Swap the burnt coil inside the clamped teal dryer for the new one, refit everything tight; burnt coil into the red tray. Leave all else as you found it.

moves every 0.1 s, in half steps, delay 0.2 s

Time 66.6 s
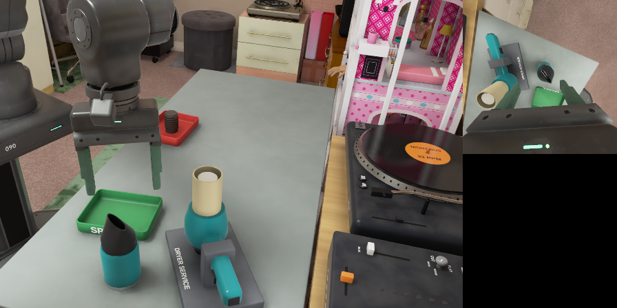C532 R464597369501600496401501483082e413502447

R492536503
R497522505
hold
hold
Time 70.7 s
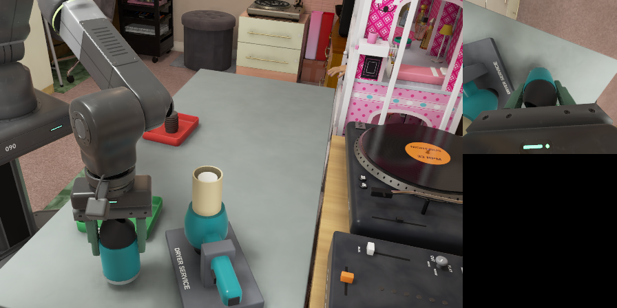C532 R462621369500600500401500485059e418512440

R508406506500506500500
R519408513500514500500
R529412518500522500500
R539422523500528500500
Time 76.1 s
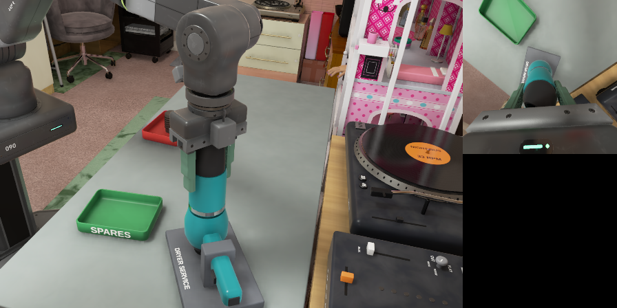C532 R497599383500600500589500546059e431516451

R497506505501602502500
R497506503501602502500
R497506503501602502500
R497506505500602500500
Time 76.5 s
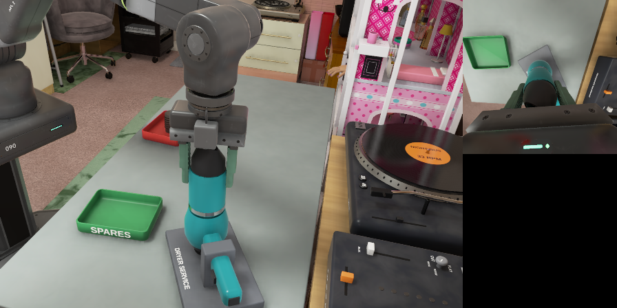C532 R497600383500600500596500471059e431516451

R497506505500602500500
R497506505502602499500
R497506505500602500500
R497506505500598500500
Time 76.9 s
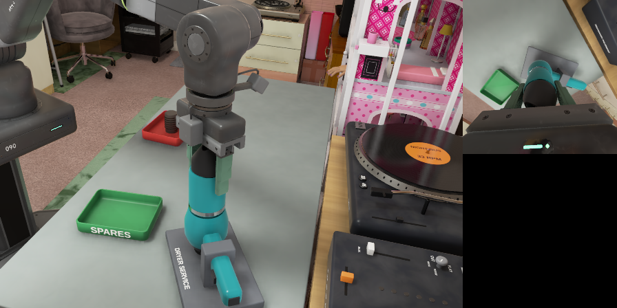C532 R497600383500600500549500413059e431516451

R497506505500582500500
R497506505500562500511
R497506505500534500500
R498506507500512500500
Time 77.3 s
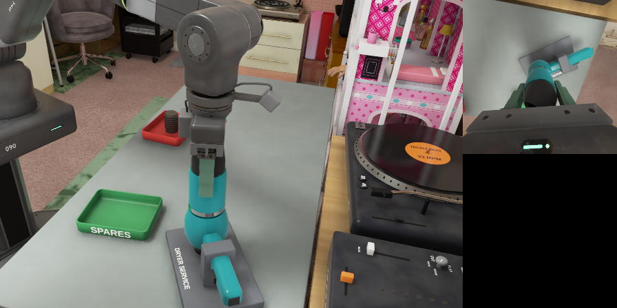C532 R497600383500600500485500401059e431516451

hold
hold
hold
R497500503500496500500
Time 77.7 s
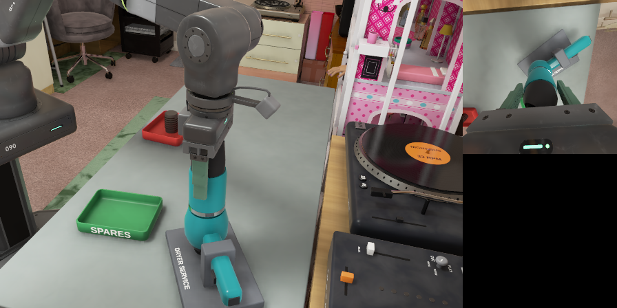C532 R497601384500600500475500403070e431516451

R497500503500476500500
R499500504500450500500
R499500504500424500500
R499500504500404500500
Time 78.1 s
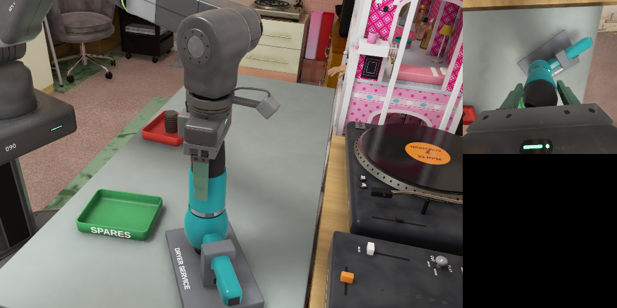C532 R497600384500600500488500401070e431516451

R497500505500396500500
R497500505500396500500
R499500504500396500500
R499502504500394500500
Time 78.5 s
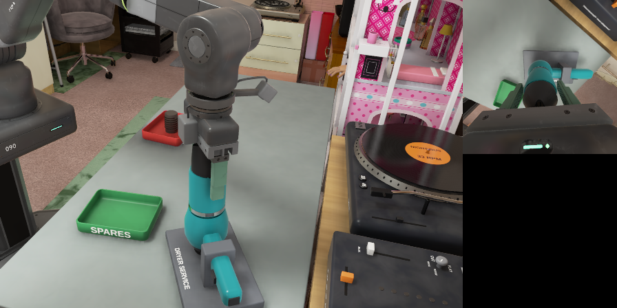C532 R497600384500600500557501418070e431516451

R497502505500394500500
R497500505500394500500
R499500504500394500500
R499500504500394500500
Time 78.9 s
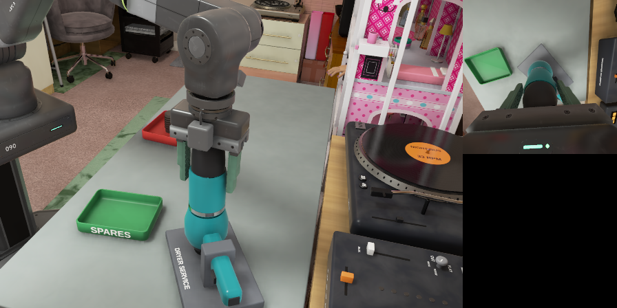C532 R497600384500600500599500484070e431516451

R497500503500396500500
R497500503500396500500
R499500504500394500500
R499502504500394500500
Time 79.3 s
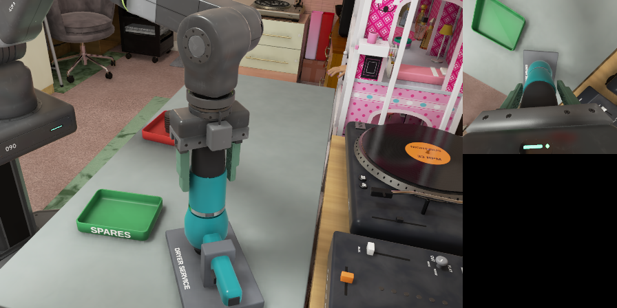C532 R496600384500600500580500560070e431516451

R499502504500394500500
R497500505500396500500
R497500505500396500500
R499500504500394500500
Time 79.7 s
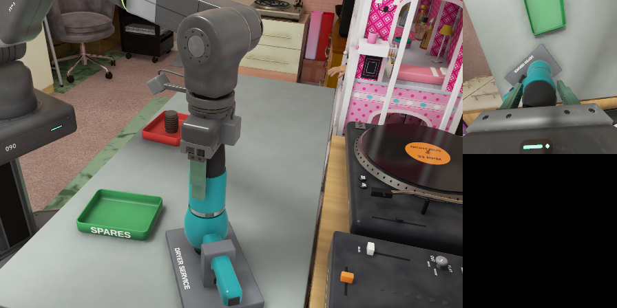C532 R497600384500600500512500599070e431516451

R499500504500394500500
R499500504500398500500
R497500505500414500500
R497500505499436498500
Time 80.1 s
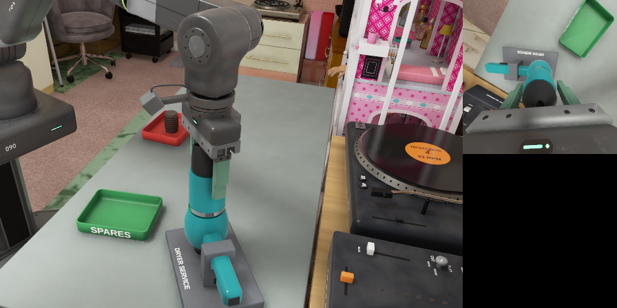C532 R497600384500600501437499578070e431516451

R499500503499466498500
hold
hold
R497500505498500501483
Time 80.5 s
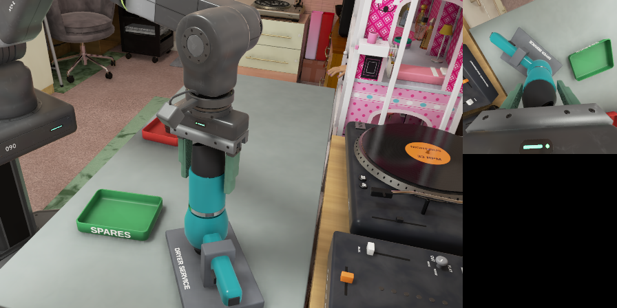C532 R497600383500600500412500547070e431516451

hold
hold
R499502504
hold
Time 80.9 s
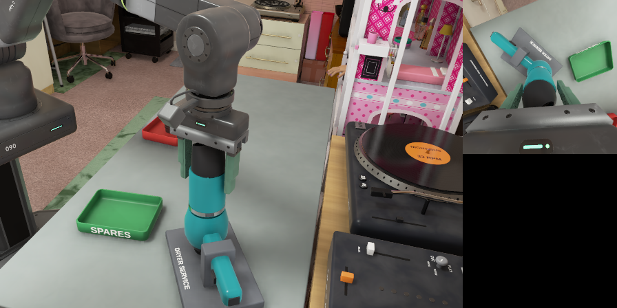C532 R497600384500600500412500547062e431515451

hold
R497502505500500500493
R497502505500500500504
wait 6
R497502505500526500500
R497502505500554500500
R497502505500578500500
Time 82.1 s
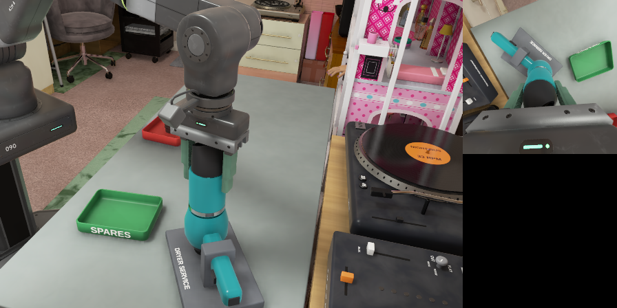C532 R497600383500600500416500554060e431515451

R497502505500596500500
R497502505500604500500
R497502505500606500500
R497502505500608500500
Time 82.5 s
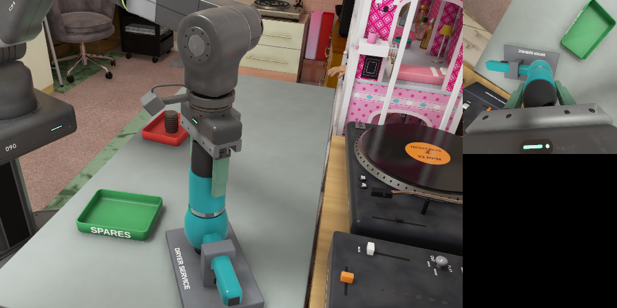C532 R497600383500600500467500594060e431516451

R497502505500608500500
R497502505500608500500
R498502507500608500500
R498502507500606500500
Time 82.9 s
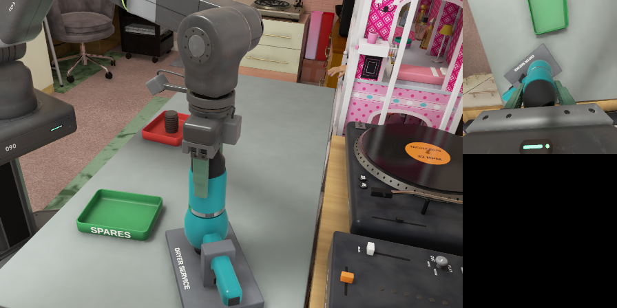C532 R497600383500600500546500589060e431516451

R498502507500606500500
R498502507500608500500
R498502507500608500500
R498502507500606500500
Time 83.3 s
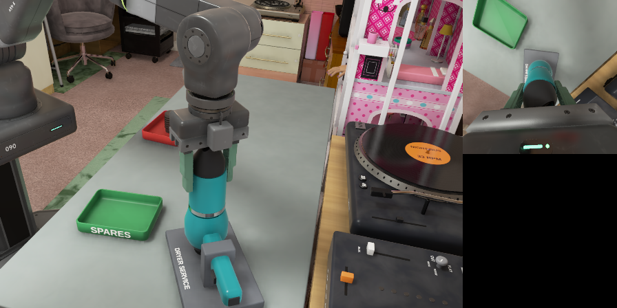C532 R497600383500600500596500529060e431516451

R498502507500606500500
R498502507500608500500
R498502507500608500500
R498502507500606500500
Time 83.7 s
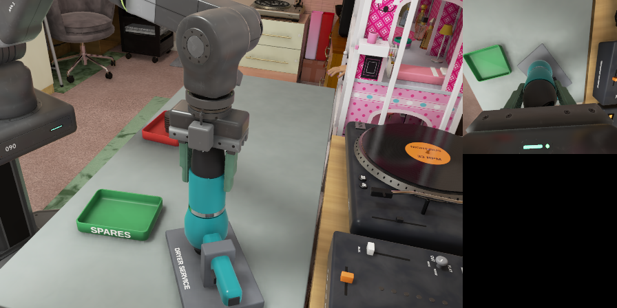C532 R497600383500600500587500451060e431516451

R498504507500606500500
R498504507500608500500
R500504506500604500500
R500504506500586500500
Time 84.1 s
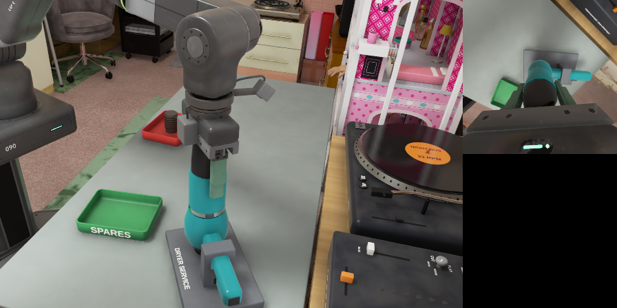C532 R497600383500600500525500403060e431515451

R500502506500564500511
R500502506500536500500
R500502506500514500500
hold
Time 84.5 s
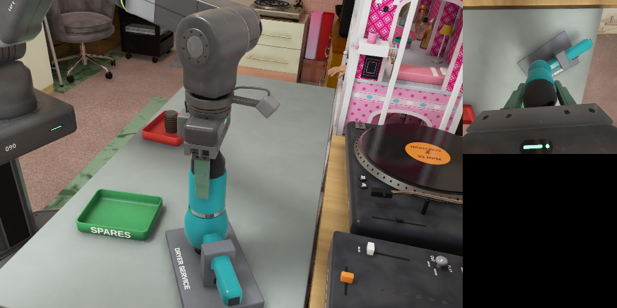C532 R497600383500600500477500403066e431515451

R497500503500496500500
R497500503500476500500
R499500504500450500500
R499502504500424500500
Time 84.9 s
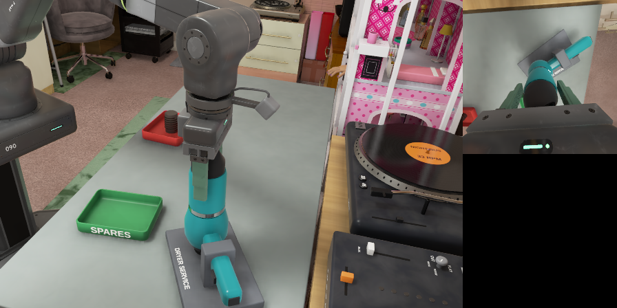C532 R496601384500600500483500401071e431516451

R499502504500404500500
R497500505500396500500
R497500505500396500500
R497500505500396500500
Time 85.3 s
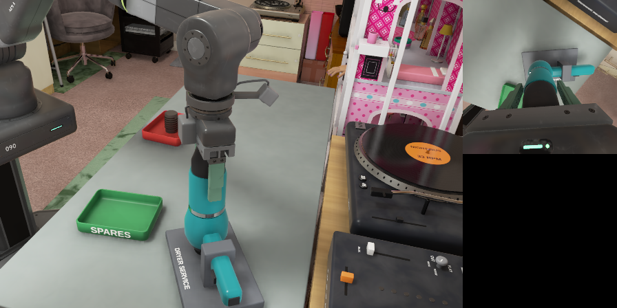C532 R497601384500600501549501413071e431516451

R499500504500394500500
R499500504500394500500
R499502504500394500500
R497502505500394500500
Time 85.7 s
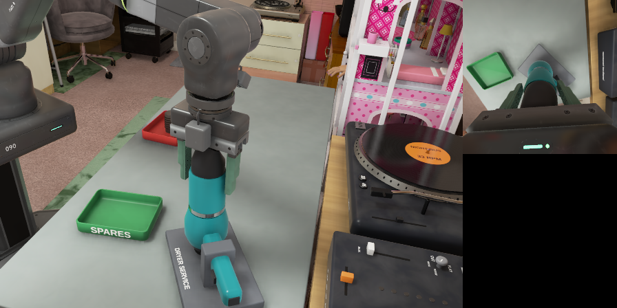C532 R497601384500600501597501474071e431516451

R497500503500394500500
R499500503500396500500
R499500504500396500500
R499500504500394500500
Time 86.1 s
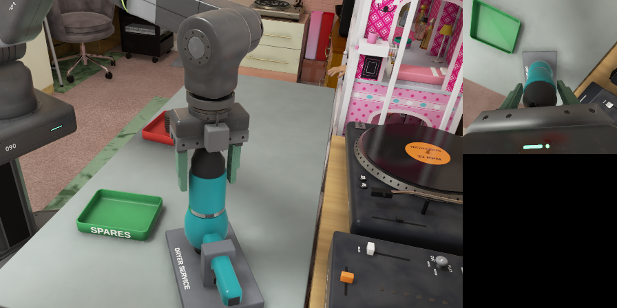C532 R497601384499600500586500552071e431516451

R497500505500394500500
R497502505500396500500
R499500504500396500500
R499500504500394500500
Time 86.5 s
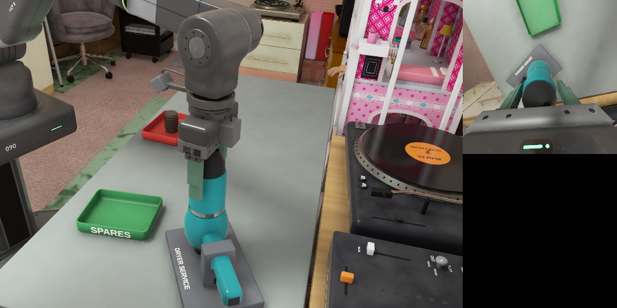C532 R497601384499600500522500598071e431516451

R499502504500394500500
R497500505499394498500
R497500505499398498500
R499500503500416500500
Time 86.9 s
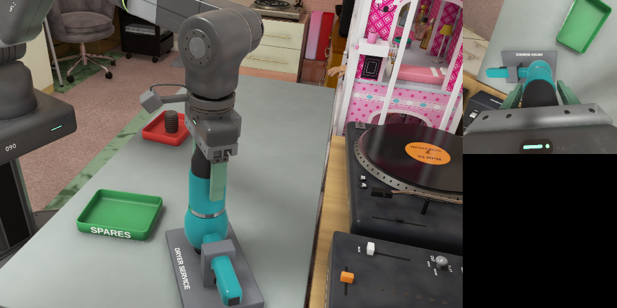C532 R497601384500600500445500583071e431516451

R499502503500436500500
R499502504500464500500
hold
hold
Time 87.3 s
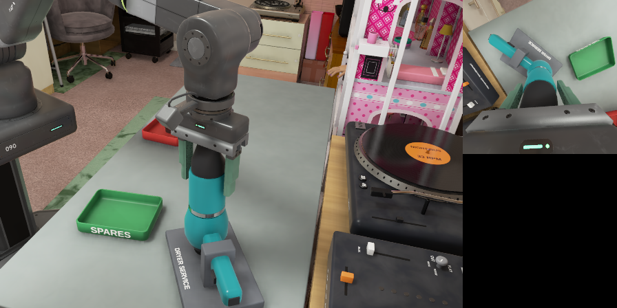C532 R497601384500600500412500547071e431516451

R497500505500502500482
hold
hold
hold
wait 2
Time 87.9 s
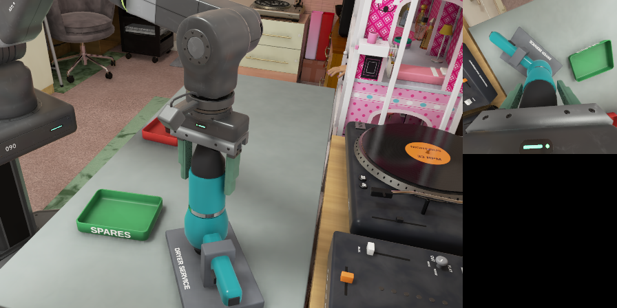C532 R497601384500600501412500548065e431516451

hold
hold
R497502505498524501500
R497502505498550501500
R497502505498574501500
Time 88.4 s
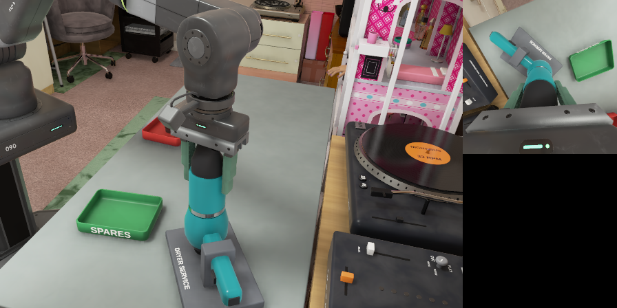C532 R497601384500600500416500554060e431516451

R497502505498594501500
R497502505498602501500
R497502505499602503500
R496502506499602503500
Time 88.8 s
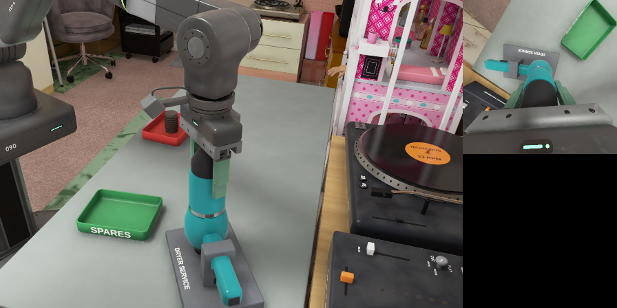C532 R497601384500600500465500594060e431516451

R496502506499604503500
R496502506501604502500
R496502506501602502500
R496502508501602502500
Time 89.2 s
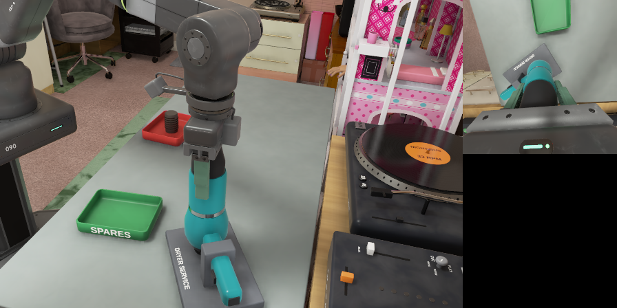C532 R497601383500600500541500591060e431516451

R496502508501604502500
R496502508501604502500
R496504508501602502500
R496504508501602502500
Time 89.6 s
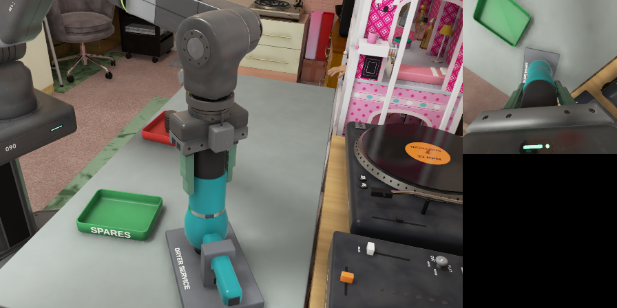C532 R497601383500600500593500536060e431516451

R498504507501598502500
R498504507503578501500
R499504509503552501500
R499504509503528501500
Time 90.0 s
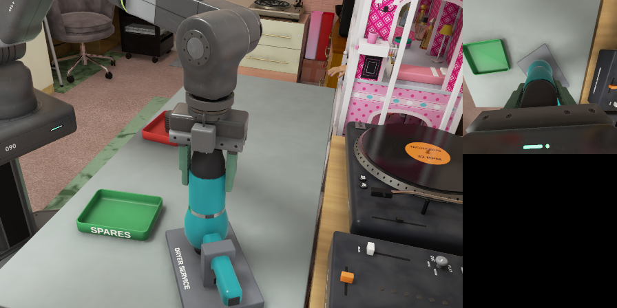C532 R497601383500600500595500469060e431516451

hold
hold
R499504509503510501500
R499504509503518501500
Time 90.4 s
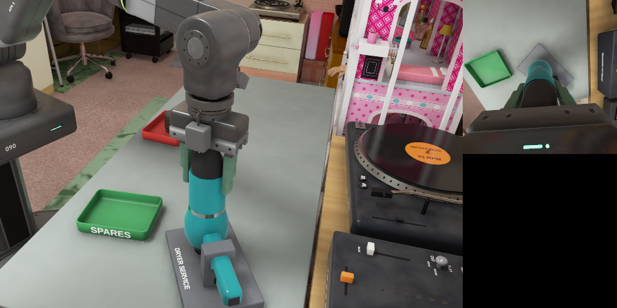C532 R497601383500600500591500458060e431516451

R499504509503522501500
R499504509503520501500
R499504509503516501500
R497502505500500500500
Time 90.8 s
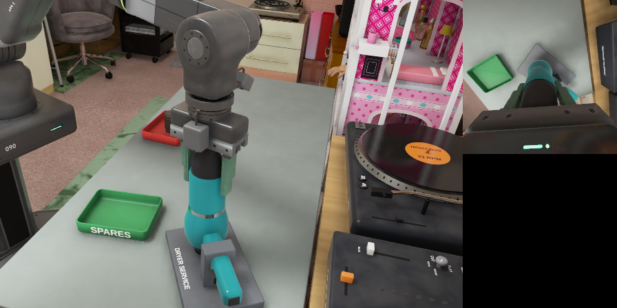C532 R497601383500600500586500448060e431516451

hold
hold
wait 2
R497502505500512500500
R497502505500524500500
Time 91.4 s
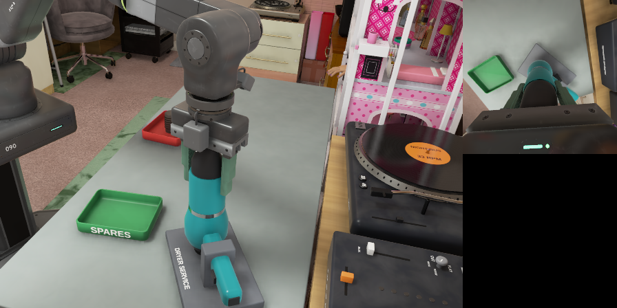C532 R497601383500600500585500448060e431516451

R497502503500520500500
R497502503
R497502503498512501500
hold
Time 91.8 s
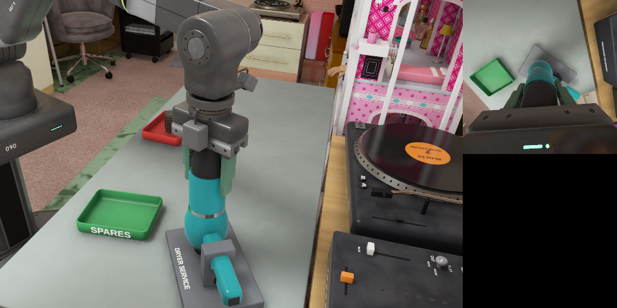C532 R497601383500600500582500443061e431516451

hold
R497502503500508500525
hold
hold
hold
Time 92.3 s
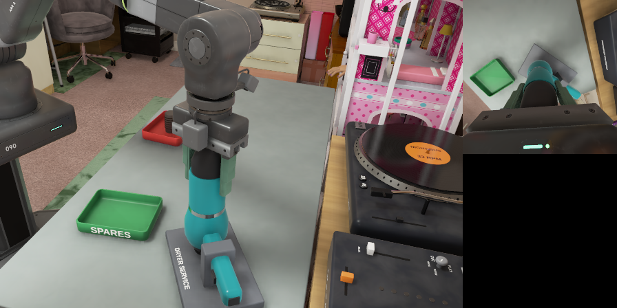C532 R497601383500600499581500442060e431516451

R499500504499506498500
hold
R497496505
R497486505
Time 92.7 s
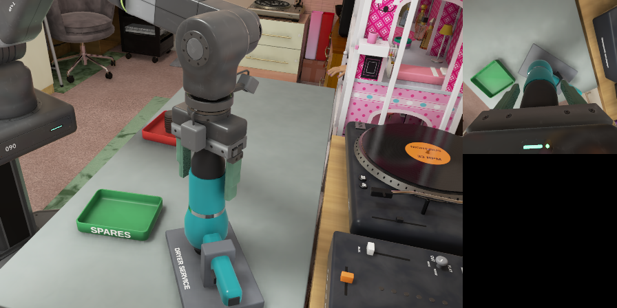C532 R496601383500600499579499439085e431516451

R499470504
R499446504
R497426505
R497412505
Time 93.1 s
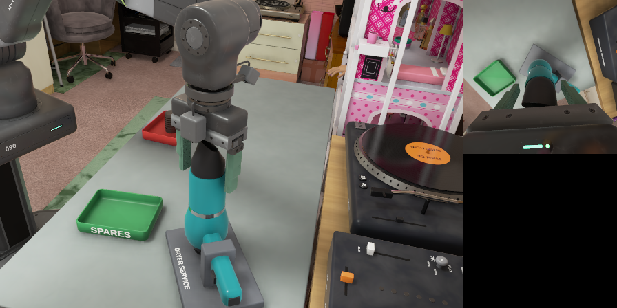C532 R496594383500600499579499439085e430514452

R494408508
R478418522
R461432534
R454454540
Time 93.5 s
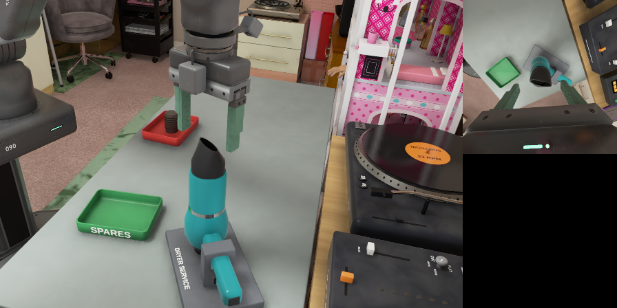C532 R494575385500600499579499439085e426508455

R458476537
R470488529
R479494520
R489498512
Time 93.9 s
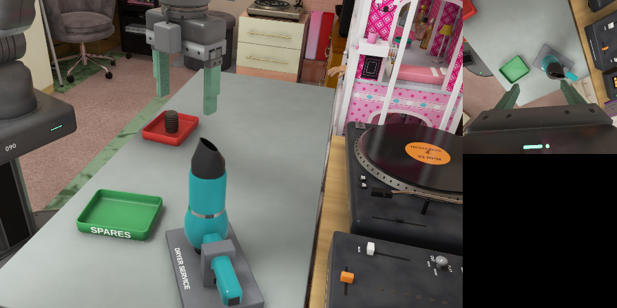C532 R486568392500600499579499439085e417498461

hold
hold
hold
hold
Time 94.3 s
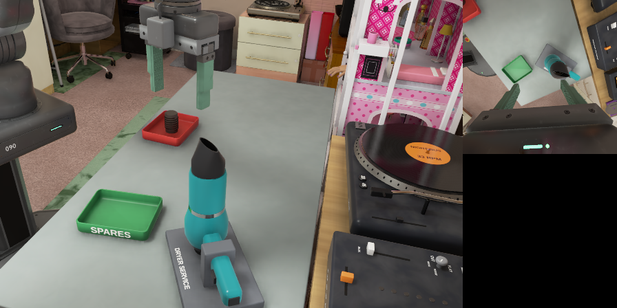C532 R485567393500600499579499439085e416497462

hold
hold
hold
hold
